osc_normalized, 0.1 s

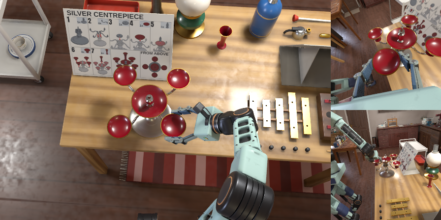R 444 47 225, 13 72 -68, 99 -16 2, 85. Base. Camera 69 57 1381, 35 2 -94, 7 -100 1

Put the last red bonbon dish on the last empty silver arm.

[-0.005, -0.031, -0.023, -0.013, -0.016, 0.001, -0.10, 0.000, 0.000, 0.000]
